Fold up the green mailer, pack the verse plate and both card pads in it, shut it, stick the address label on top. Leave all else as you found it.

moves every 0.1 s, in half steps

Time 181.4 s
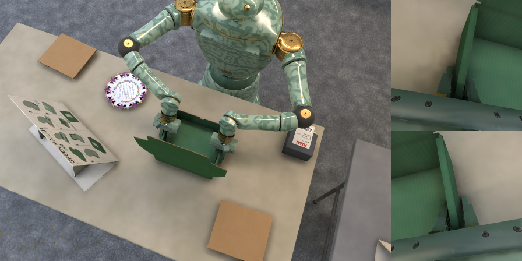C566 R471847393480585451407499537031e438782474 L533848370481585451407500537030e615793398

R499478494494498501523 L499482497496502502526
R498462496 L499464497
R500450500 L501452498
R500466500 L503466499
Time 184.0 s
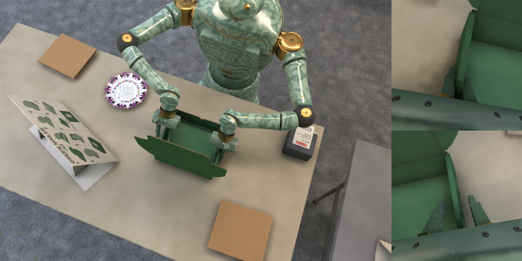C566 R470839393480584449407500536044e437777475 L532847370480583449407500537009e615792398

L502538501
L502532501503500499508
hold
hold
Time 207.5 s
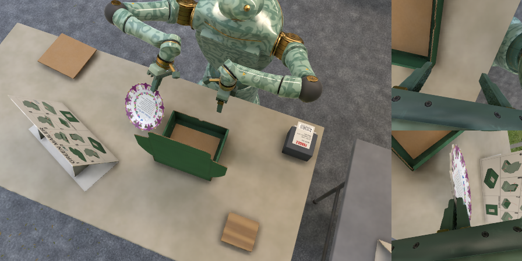C566 R463799433462584460442445440003e427758499 L539814426498600495537505593092e608749404

R541484462499462502500
R541484462499464502500
R543484461497462501500
R542484463497462501500
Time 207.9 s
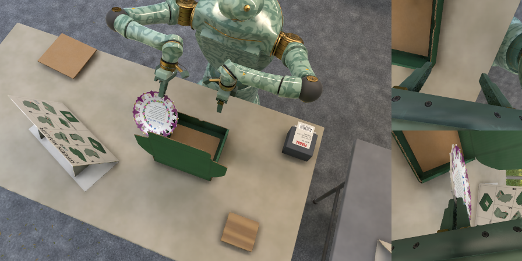C566 R473796423476584450464445425003e428761493 L539814425498600495537505593092e608749404

R542486463497462501500
R543486461497462501500
R543488461497462501500
R542490460497462501500
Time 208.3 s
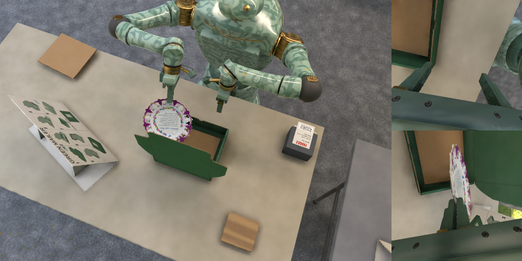C566 R482794415491583446487445418003e430766487 L539814425498600495537505593092e608749404

R542492463497462501500
R542492463497464501500
R542494463497464501500
R541498465498464499500
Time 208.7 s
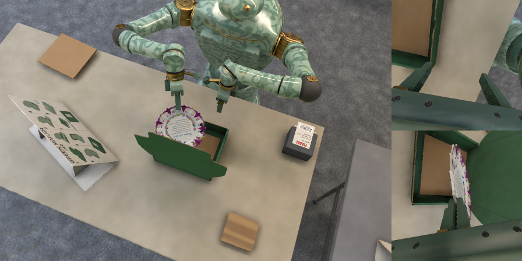C566 R491793407506584445510445417003e434771480 L539814425498600495537505593092e608749404

R537500467498466499500
R533500471497470501500
R523500479497480501500
R514498490498488499500
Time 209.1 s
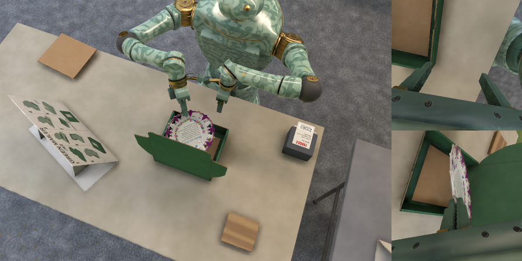C566 R496794401517584448526445420003e437775474 L539814425498600495537505593092e608749404

R507496497
R503496499
R502498501497500501500
hold
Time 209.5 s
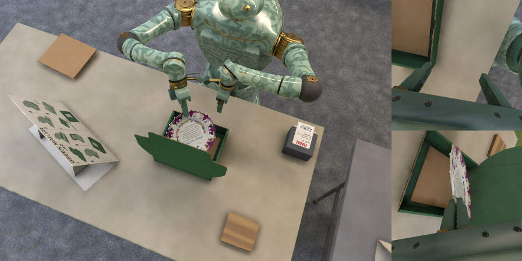C566 R497794401517583448527445421003e438775474 L539814425498600495537505593092e608749404

hold
R500526500493500496500
R500556500489500495500
R502572501489500495500e489572514
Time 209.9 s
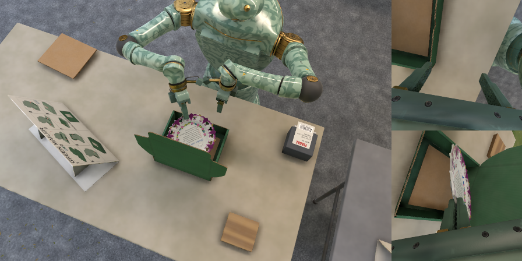C566 R497802400519580444526440424003e436781475 L539814425498600495537505593092e608749404

R502566501490500496500e492568516
R502560504489500495500
R499554509489500495500
R498550511489500495500
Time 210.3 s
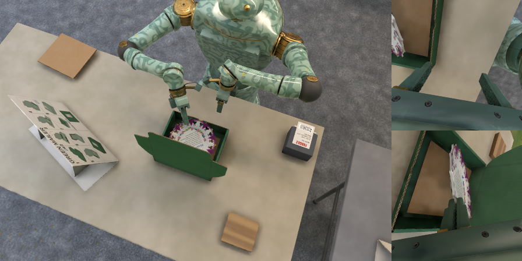C566 R497814401521576438524435428003e434795480 L539814426498600495537505593092e608749404

R499548509489500495500
R499546509489500495500
R499542509490498496500
R498538511492498497500
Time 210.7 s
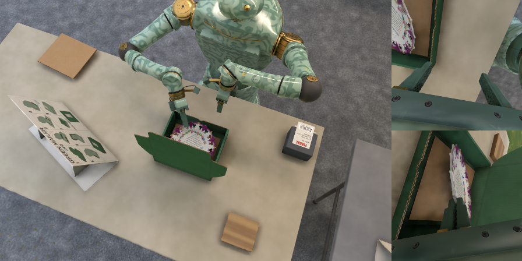C566 R497825402524569432522428434003e433805486 L539814426498600495537505593092e608749404

R497536512496500500500
R497538512500500500500
R497542512508500503510
R495544511522500507509
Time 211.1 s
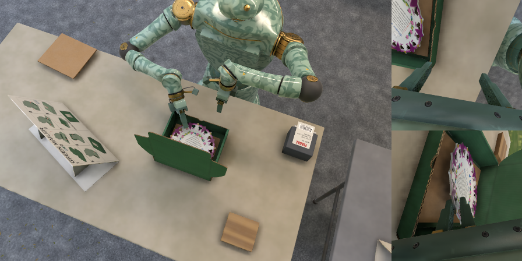C566 R496832405524568431522427436013e432810491 L539814426498600495537505593092e608749404

R496538510531500510507
R498532506536500511500
R501530503536500511509
R502526501530500512500
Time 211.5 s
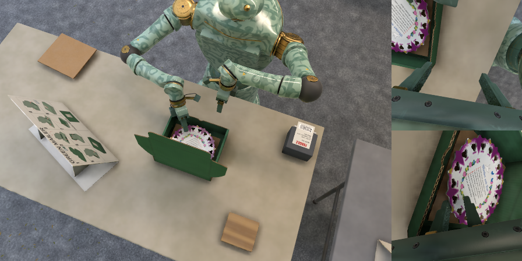C566 R495840406518585451527448419027e435806484 L539814425498600495537505593092e608749404

R502522501527500510506
R500520500523500508500
R500518500519500507507
R501512503517500506500
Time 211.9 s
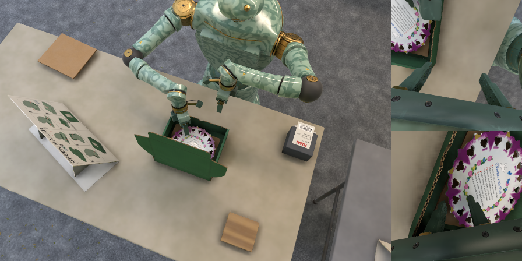C566 R495845406512593465530463412040e439803477 L539814425498600495537505593092e608749404

R498506506517500506500
R497500505511500505500
hold
hold
R502498501
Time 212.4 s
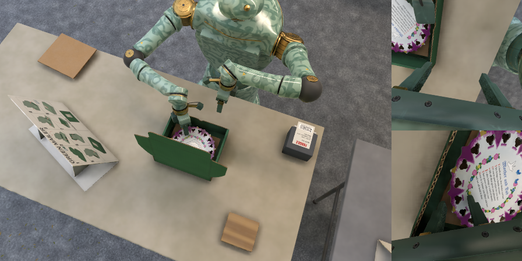C566 R495845406510595472531470410040e440801474 L539814426498600495537505593092e608749404

hold
R501494503
R498486506
R496474510
R496464514502500501500
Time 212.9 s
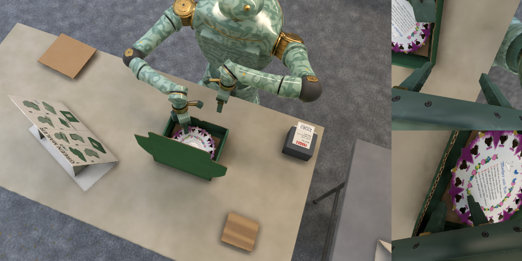C566 R495842407510595471530470410040e439799474 L539814426498600495537505593092e608749404

R495450518
R494438520
R492424523
R493422526
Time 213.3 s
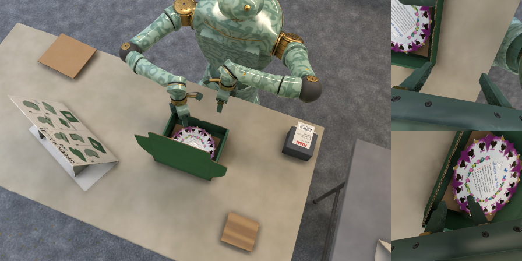C566 R493830411510595472531470410040e437790476 L539814426498600495537505593092e608749404

R499446539
R503474552
R502496546
R498502529
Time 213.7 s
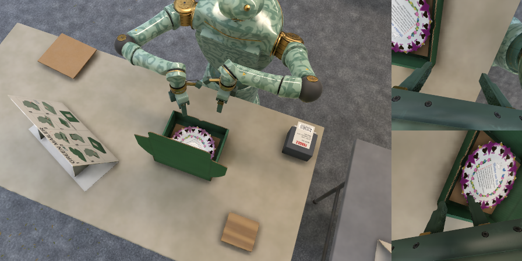C566 R493823420510595471531470410040e433785480 L539814426498600495537505593092e608749404

R499504516
hold
hold
R500498500
B500500499
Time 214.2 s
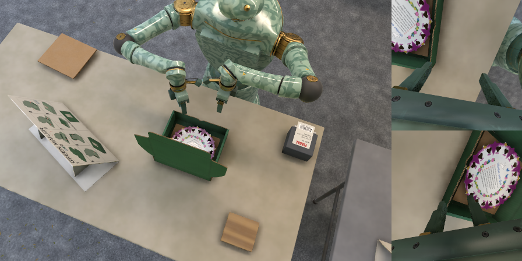C566 R493823422510595472531470410040e432785481 L539814426498600495537505593092e608749404

B499498493
B497496482
B494493469
B492490456
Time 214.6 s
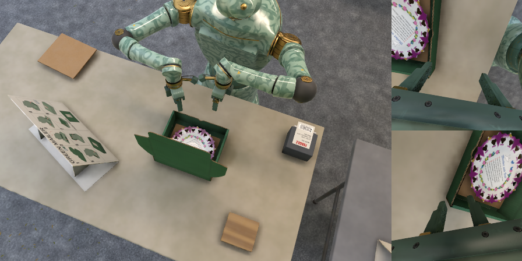C566 R487823427508596472526471408040e429785490 L533814429497600496542505591092e600749404

B490488445
B488486435
B486485428
B485484424
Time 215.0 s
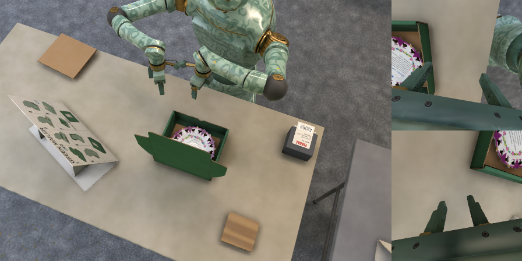C566 R466823451503596471509470405040e421785522 L511814444497600496558505582092e573749407

B485484423
B485483422
B486484425
B487485431
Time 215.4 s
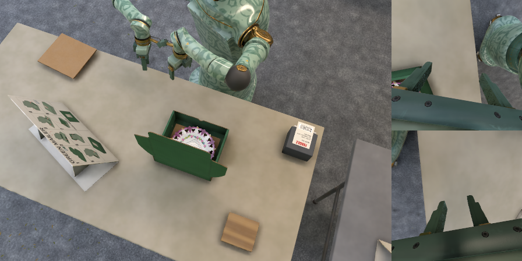C566 R447823484497595470487470405040e419785564 L490814467496600497574505567092e542749417

B488487440
B490489449
B493491461
B496494474
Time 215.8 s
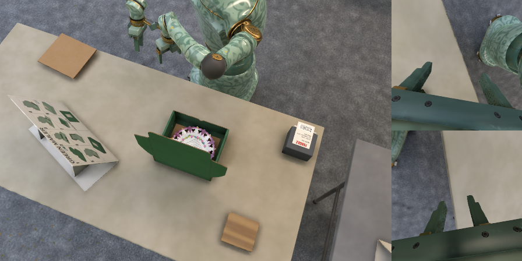C566 R439823509492595471473470408040e423785592 L479813485496600497584505555092e522749428

B498497487
hold
hold
hold
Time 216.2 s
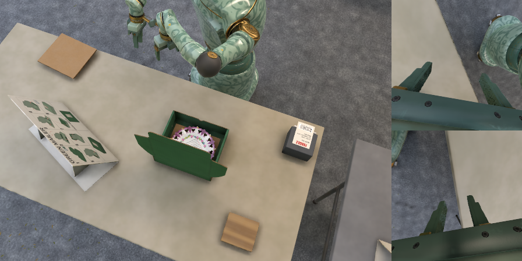C566 R438823512491595472471470409040e424785596 L477814488495600497585505553092e520749429

hold
R488500504496500502500
R470502510493502503500
R441506519487504506500
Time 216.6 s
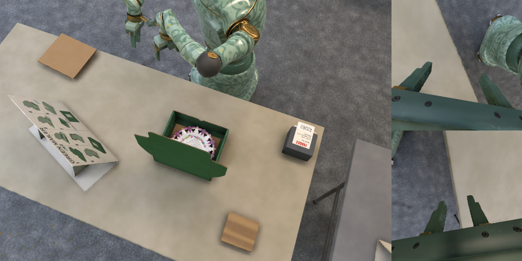C566 R434824513490594468471467410040e424786598 L477814488495600497585505553092e520749429

R417508526481506507500
R405508530477506509500
R400508531476508511500
R399508533476508511500
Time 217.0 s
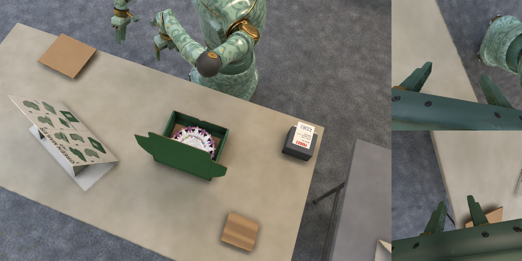C566 R414826520482587455469452418040e428794613 L477814488495600497585505553092e520749429

R399508533476508511500
R399508533476508511500
R399508533478508512500
R398508535478508512500
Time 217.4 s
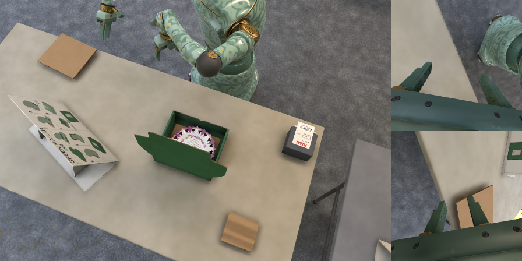C566 R392828526474578443469437429040e432799623 L477814488495600497585505553092e520749429

R396508534475508513500
R398506535475508513500
R400506534476508511500
R407506531479508510500
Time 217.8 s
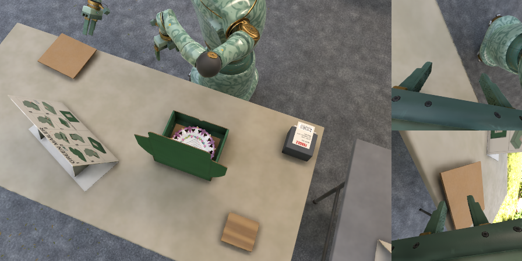C566 R371830534465565432471424442040e435803626 L477814488495600497585505553092e520749429

R422506526482506510500
R446504518487504506500
R465500511491504504500
R485498505
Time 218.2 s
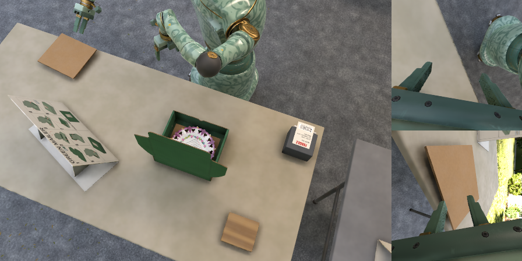C566 R360831537461558428473418449040e435806624 L477814488495600497585505553092e520749429

hold
hold
R501500498
R499504497
R498522492
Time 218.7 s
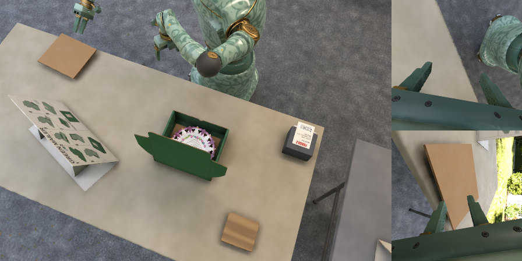C566 R360831537461558428473418449040e435806624 L477814488495600497585505553092e520749429

R496544488
R494554484
R495552482
R493536481
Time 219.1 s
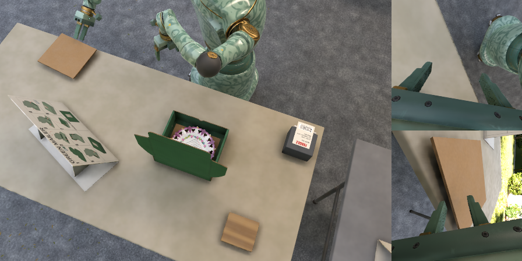C566 R358841534461558428473418449040e435811620 L477814488495600497585505553092e520749429

R490520479
R488508478
R489500476499500502486
R494484487
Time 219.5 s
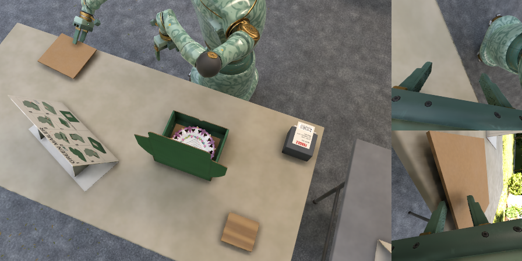C566 R356844529461557428473418450038e434813614 L477814488495600497585505553092e520749429

R498468496500502500480
R498450499e490472505
R497438493500500500482
R494432487
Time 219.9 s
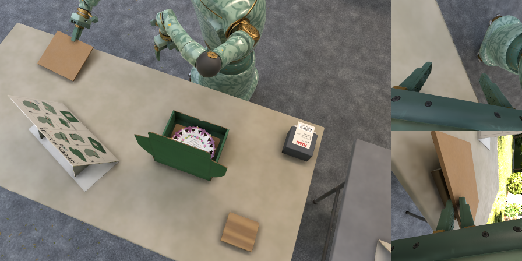C566 R355835528460556428473417450010e432809614 L477813488495600497585505553092e520749429

R492438483
R490436482
R492438486
R497458493
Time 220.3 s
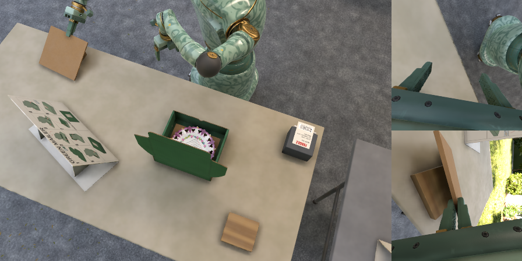C566 R353821524461557428473418450006e429803610 L477814488496600497585505553092e520749429

R501482498
hold
R501498498
R501496498 L502498501
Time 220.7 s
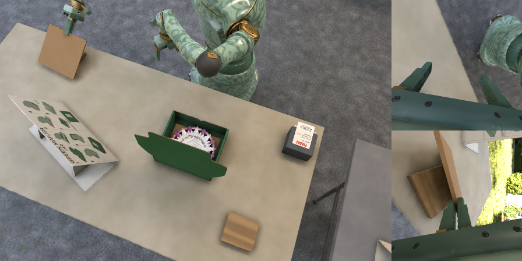C566 R353819524461557428473418450006e429802609 L477814488496600497585505553092e520749429

R502484501e504498493 L502486501e505486503
R503464502499500502500e511490486 L503468502499500502500e514466509
R503448502e516478479 L505454503e517452511
R503446502e514472474 L503450502e517452511
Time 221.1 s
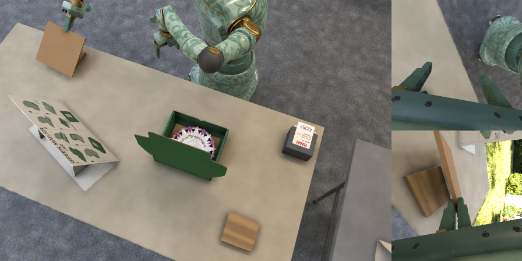C566 R353813524461557428473417450006e430800607 L478808488495600497585506553092e522743431

R500456500e515472472 L500454500e515456510
R498472499e515472472 L498466499e512464507
Re512484477 L500484500501500498500e505480503
R500500500
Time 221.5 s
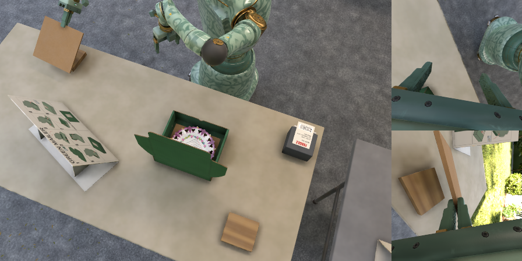C566 R353806524461557428473418450006e434794601 L477801488495600497585506553092e524736433

L499502497
R498498499500500500500
R502492501
L503496502
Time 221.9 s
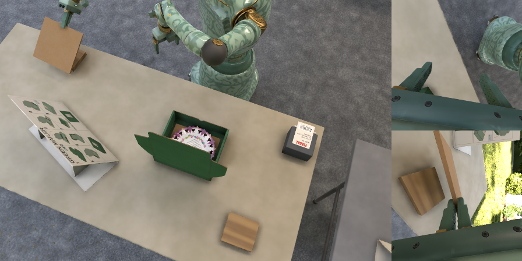C566 R353807524461557428473418450006e434795601 L477801488496600497585505553092e524736433

R510496506
R523494512
R547488527
R573484539
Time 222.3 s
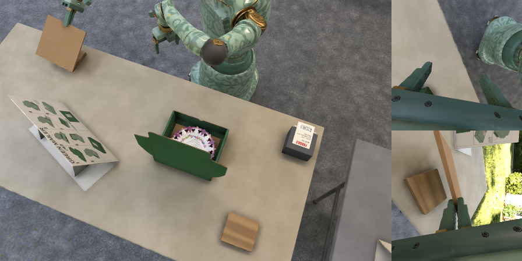C566 R356806526460557428473418450006e435796607 L477801488496600498585505553092e524736433

R589482549
R596480551
R596480551499498497500
R598480550
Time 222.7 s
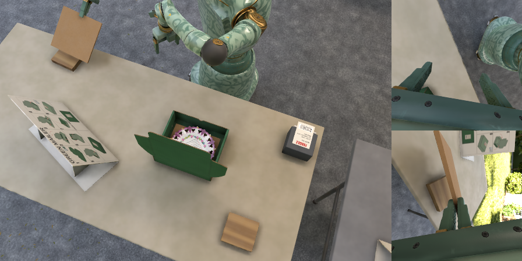C566 R377802537460557428473418450006e442797628 L477801488496600498585505553092e524736433

R597480552
R599480553
R589482549
R579484543
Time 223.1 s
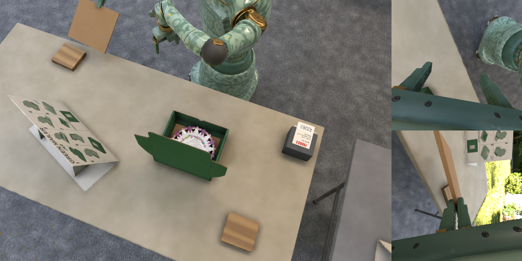C566 R396798548460557428473418450006e453788648 L477801488496600498585505553092e524736433

R561488531
R542490519
R522494509498498499500
hold
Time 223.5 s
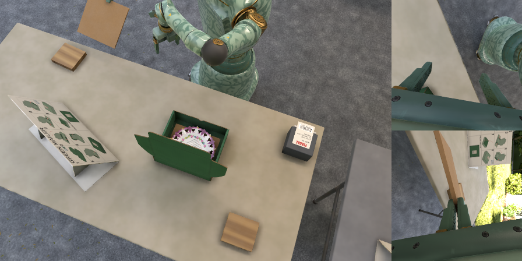C566 R406797553460557428473418450006e459776656 L477801488496600498585505553092e524736433

hold
hold
hold
B500500501
B500502508
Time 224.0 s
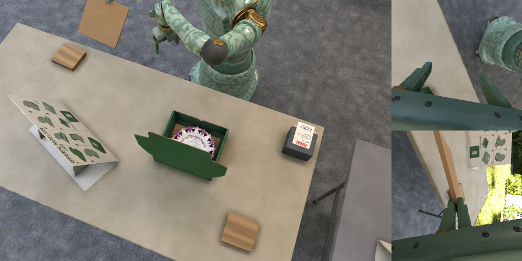C566 R406797553461557428473418450006e459776656 L477801488496600497585505553092e524736433

B500505520
B499509532
B499512544
B499515555
